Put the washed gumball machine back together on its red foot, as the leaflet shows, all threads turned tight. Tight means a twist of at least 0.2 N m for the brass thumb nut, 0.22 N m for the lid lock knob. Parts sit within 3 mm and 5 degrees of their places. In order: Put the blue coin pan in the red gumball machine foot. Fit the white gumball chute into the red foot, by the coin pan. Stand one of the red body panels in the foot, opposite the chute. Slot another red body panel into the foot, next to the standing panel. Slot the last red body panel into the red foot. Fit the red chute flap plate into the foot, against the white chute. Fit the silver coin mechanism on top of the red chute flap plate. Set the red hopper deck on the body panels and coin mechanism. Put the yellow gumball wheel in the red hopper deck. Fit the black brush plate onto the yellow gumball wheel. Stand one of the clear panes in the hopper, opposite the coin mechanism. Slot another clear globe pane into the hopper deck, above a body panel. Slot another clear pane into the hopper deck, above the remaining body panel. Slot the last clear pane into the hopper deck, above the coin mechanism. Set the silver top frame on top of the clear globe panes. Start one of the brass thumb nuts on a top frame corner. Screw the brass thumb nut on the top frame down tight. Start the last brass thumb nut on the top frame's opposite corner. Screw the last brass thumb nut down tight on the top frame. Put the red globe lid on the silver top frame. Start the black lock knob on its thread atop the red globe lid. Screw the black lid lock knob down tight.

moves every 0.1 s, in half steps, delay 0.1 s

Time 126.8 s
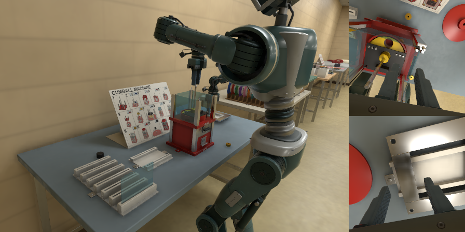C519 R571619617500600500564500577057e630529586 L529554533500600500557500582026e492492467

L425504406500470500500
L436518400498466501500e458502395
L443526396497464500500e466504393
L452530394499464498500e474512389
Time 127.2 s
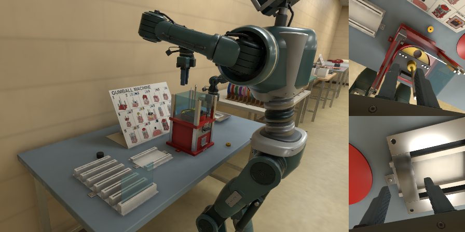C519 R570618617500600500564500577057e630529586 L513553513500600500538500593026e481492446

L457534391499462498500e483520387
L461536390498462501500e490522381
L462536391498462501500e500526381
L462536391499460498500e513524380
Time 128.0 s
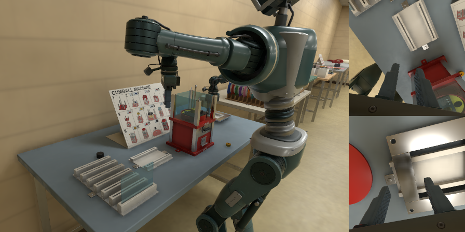C519 R570619617500600500564500577057e630529586 L496567467500600500481500598026e482501394

L462536391500462500500
L462536391497464500500
L462534391498464501500
L462534391500464500500
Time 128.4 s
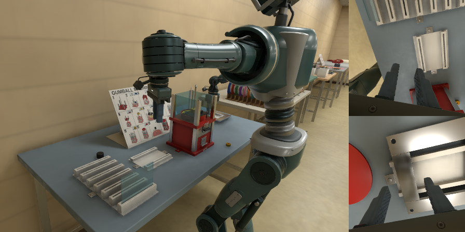C519 R570619617500600500564500577057e630529586 L488575444500600500454500589026e497509369

L462536391500466500500e589520435
L461536392498470501500e580520450
L461536392498472501500e573518460
L465540397500476500500e561508470
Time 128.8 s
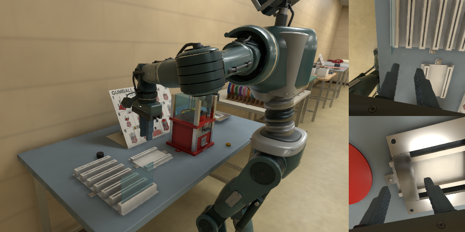C519 R570619617500600500564500577057e630529586 L480583420500600501434500575026e515514355

L468544407500480500500e544506482
L476550427498486501500
L483554454498494501500
L491558476
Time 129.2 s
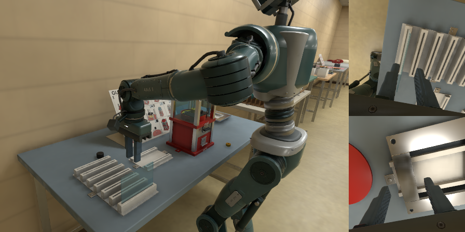C519 R570618617500600500564500577057e630529586 L473592401500600501423500564026e525515351

L495558491
L499554498
L500544500
L500530500
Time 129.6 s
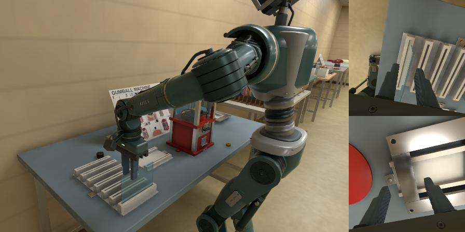C519 R570619617500600500564500577057e630529586 L472604397500600500423500564026e521514352

hold
hold
hold
L500500500500500500474
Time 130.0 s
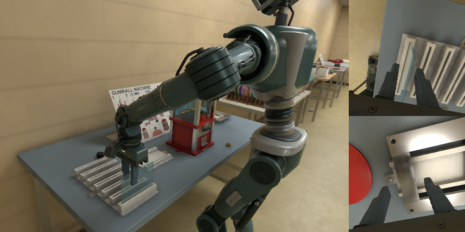C519 R570619617500600500564500577057e630529586 L472608397500600500423500564026e519514353

hold
hold
hold
hold
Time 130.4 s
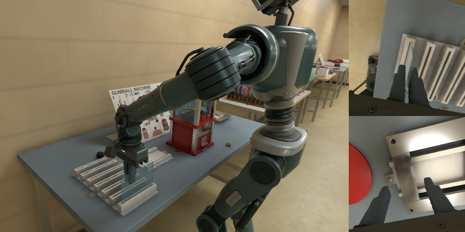C519 R570619617500600500564500577057e630529586 L472608397500600500423500564003e519514353

hold
L498486501
L498460501
L507436515
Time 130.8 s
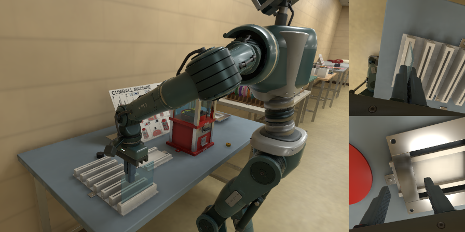C519 R570619617500600500564500577057e630529586 L472606397500600500423500564003e519514353

L518422537
L527416561
L535416577
L540418586
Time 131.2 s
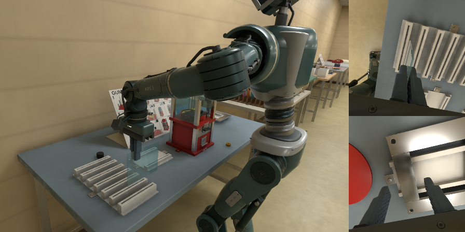C519 R571619617500600500564500577057e630529586 L476589407499600500423500564002e523513351

L541422591
L541424591e446500529
L541422591e435498538
L541422591
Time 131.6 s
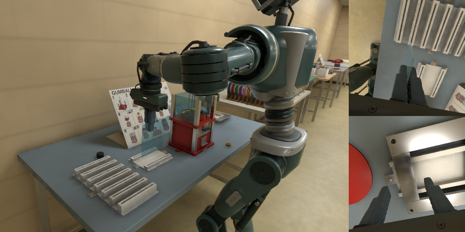C519 R570619617500600500564500577057e630529586 L484572426499600500423499563002e515512355

L541422591500500497500
L541422591
L541424591
L541424591
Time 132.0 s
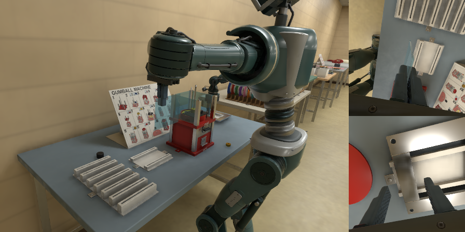C519 R570618617500600500564500577057e630529586 L493556445500600500423500563002e498508368

L541424591e436442602
L548430593e447436608
L555438592e460434615
L565448592500502500500e470440621
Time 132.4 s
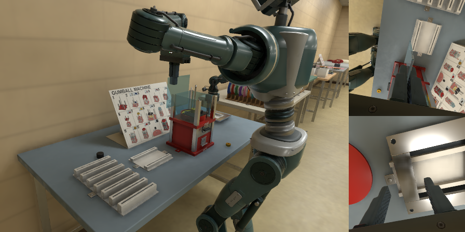C519 R570619617500600500564500577057e630529586 L503540465500600500423500563002e484496389

L575458591e483442628
L584474589e496446628
L591488586e506454627
L590502578e517462621
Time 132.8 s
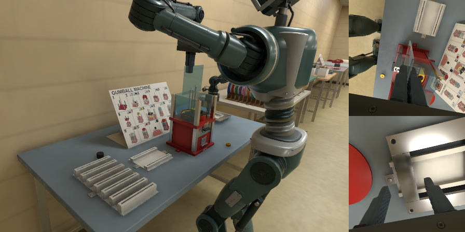C519 R570619617500600500564500577057e630529586 L519532484499600500423500564002e480483417

L583512569
L566522555
L545532536
L522528521
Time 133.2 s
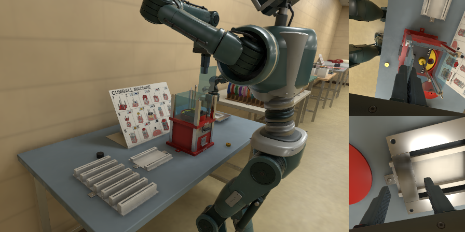C519 R571619617500600500564500577057e630529586 L536535497499600500423500564002e484477440

L508516506
L501504502
hold
hold
R502518499500502500500 L497504503499498498500
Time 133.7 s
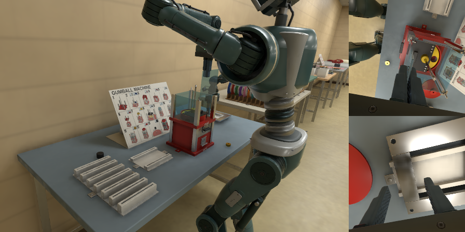C519 R570619617500600500564500577057e630529586 L538539499500600500423499564002e485479445

R503536497 L495508507500498497500
R503544495 L497514505
R502542496 L498518501
R502536499 L499520498
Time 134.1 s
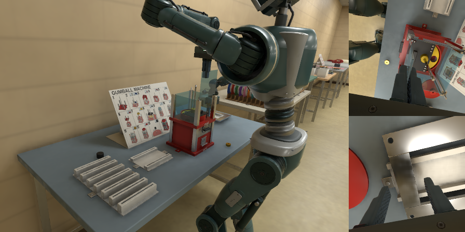C519 R571625617500600500564500576057e628532586 L537540500501600501423500563002e485480445

R500528500 L500522500
R498514501 L500530500
L500544500e499512508
R500500500 L500558500e496520511
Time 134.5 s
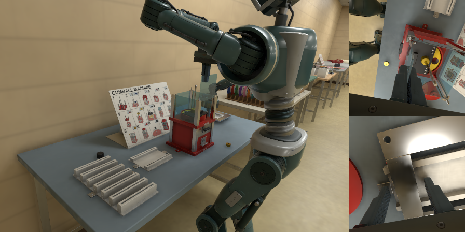C519 R571630616500600500564500576057e626535585 L537545500501600501423500564002e484482446

L500566500
L500572500
L500570500
L500562500
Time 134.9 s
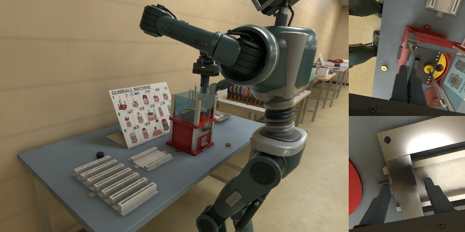C519 R571630616500600500564500576057e626535585 L537559500501600500423500564002e483489449

L500550500
L498536501
L498524501
L498512501
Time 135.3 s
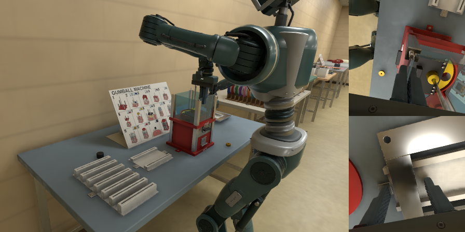C519 R571630616500600500564500576057e626535585 L537570500501600501423500564002e482495451

hold
hold
R500500500500500500460 L499502498500500500524
R500500500500500500460
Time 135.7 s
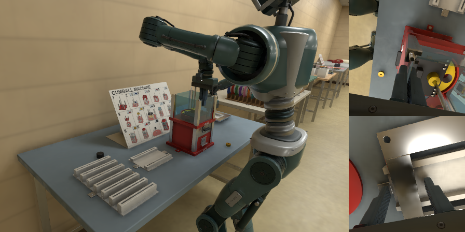C519 R571630616500600500564500576057e626535585 L537572500501600501423500564002e482496452

R500500500500500500460
R500500500500500500460 L500500500
R500500500500500500463
hold
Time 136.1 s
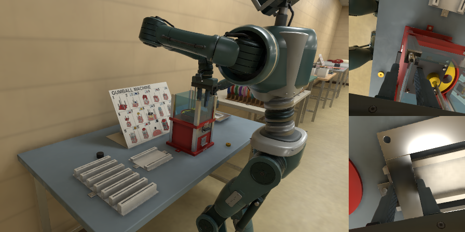C519 R571630616500600500564500577033e626535585 L537572499501600501423500564026e482496451

R497488497 L500482500
R495466488 L500448500e506464492
R487440472 L483428496
R479424450 L453426487
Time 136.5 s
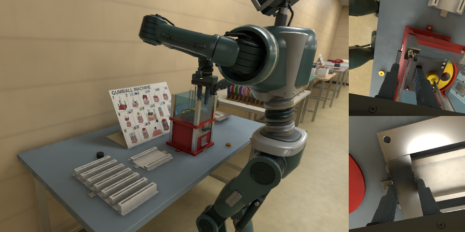C519 R570628615500600500564500577033e627533585 L537567500501600500423500564026e482493450

R470420432 L419454481
R465418420 L396494477
R463420414 L386528475
R462418412 L385542473e485530419
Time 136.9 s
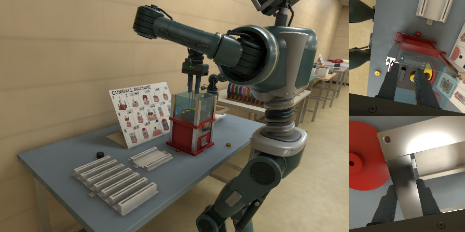C519 R565612602500600500565500576033e632526587 L522558496501600501423500564026e479490435

R462418412 L386546472501500502500
R463420411 L387546473
R462420410 L386546475
R460420411e457478504 L386546475
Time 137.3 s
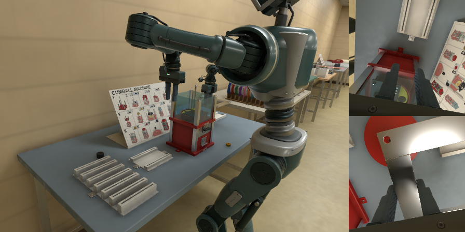C519 R557595583500600500565500576033e630522588 L497567490501600501423500564026e476497419

R460420411e449472504 L386548475
R462420410 L387548473
R463418411 L394548476
R463418411 L407550478
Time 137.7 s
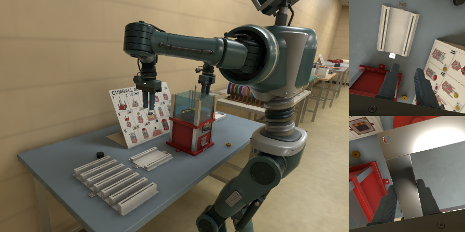C519 R549578564500600500565500576033e620517588 L473577485501600500423501564026e476503412

R463420411 L428550484e499516506
R460420411e419464484 L453548490
R460422411500498500500e414460475 L475534498
R458426408e410460466 L492516499
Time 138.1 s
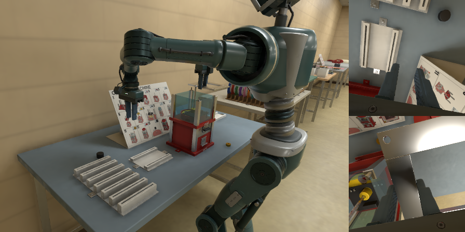C519 R541561546500600500565500576033e604511586 L457588481501600500423501564026e476507412

R457436403e408462457
R451446400e408462448 L501500502501498502500
R446462400
R440486399
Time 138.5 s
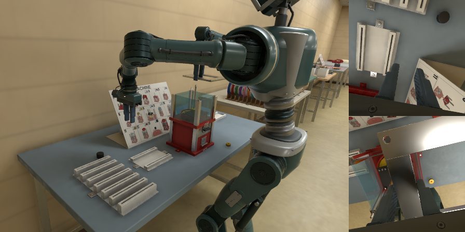C519 R532547525500600500564500576033e585503577 L456590481501600500423500564026e476508413

R445518411
R457548432
R473564458 L500500500
R488562482
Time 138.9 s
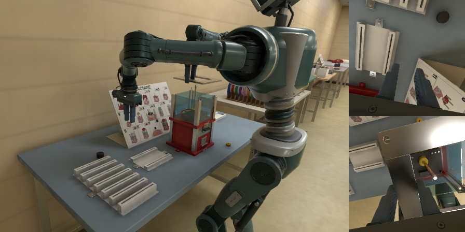C519 R520550507500600500564500577033e569503564 L456590481500600501423500563026e476508413

R496544495
R500518500
hold
hold
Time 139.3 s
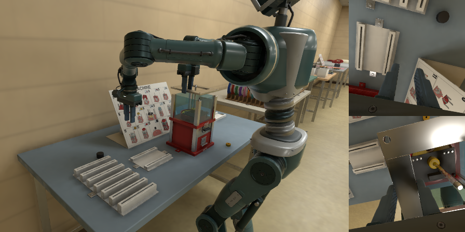C519 R519560504500600499564501577033e567507562 L456590481500600501423500563026e476508413

R501502502503500497500
R503508503506500495500
R503514500
R503516500
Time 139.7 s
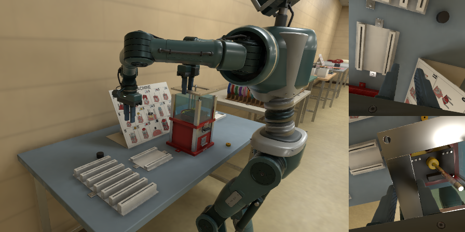C519 R519561504501600502564498577033e566508561 L456590481500600501423500563026e476508413

R501516502
R501516502
R500516500
R500514500
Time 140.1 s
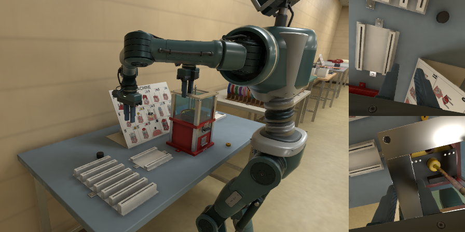C519 R519565504501600502564498577033e566509561 L456590481500600501423500563026e476508413

R500508500
hold
hold
R500504500500500500523
hold
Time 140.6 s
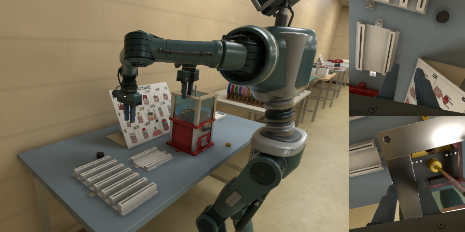C519 R519566504501600501564498577033e566510561 L456590481500600501423500563026e476508413

hold
R500500500502500499500
hold
hold
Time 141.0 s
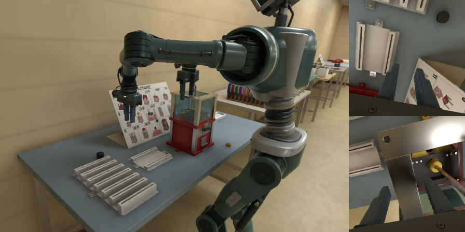C519 R519567504501600502564498577056e566511561 L456590481500600501423500563026e476508413

R500490500
R500470500
R513462497500494500500
R532470492499482498500
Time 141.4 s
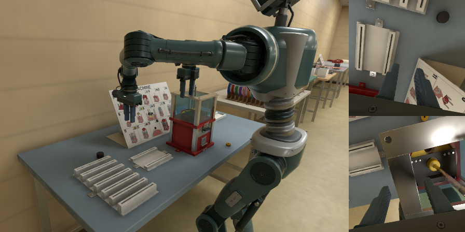C519 R519563504501600502564498577056e566509561 L456590481500600501423500563026e476508413

R548480489499472498490
R561482486500466500500
R568486483500462500500
R576490482499458498500
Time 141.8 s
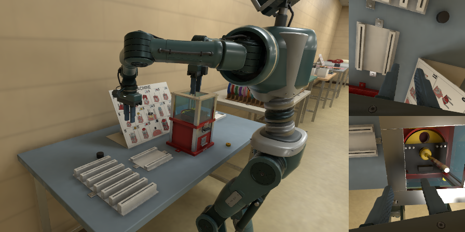C519 R530558501501600502546498589046e569507564 L456590481500600501423500563026e476508413

R582498480499454498500
R585506477499452498500
R580520478499454498500
R572536480499458498500
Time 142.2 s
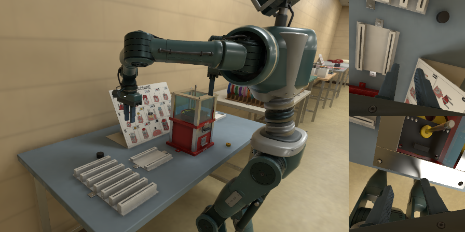C519 R548558497501600501514499599046e572507567 L456590481500600501423500563026e476508413

R564558484499462498500
R557578487500466500500
R551590496500468500500
R548594505500466500500
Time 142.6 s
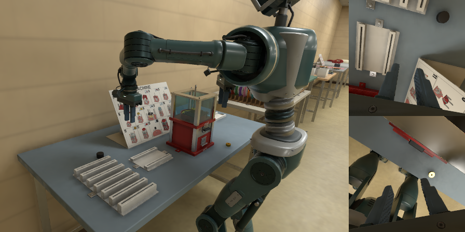C519 R561572494500600501486499599046e572514568 L456590481500600501423500563026e476508413

R547596516500466500500
R543596524500464500500
R541594534499464498500
R537590545500462500500e551522531
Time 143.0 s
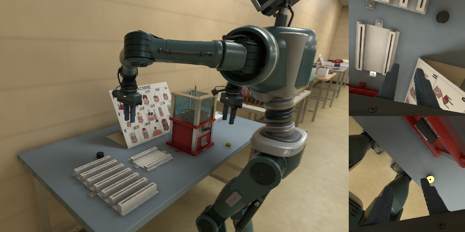C519 R571592497501600501461500592046e578525570 L456590481500600501423500563026e476508413

R532586554500462500500e552508532
R528580560500462500500
R525572559500464500500
R519560554500466500500e556508527
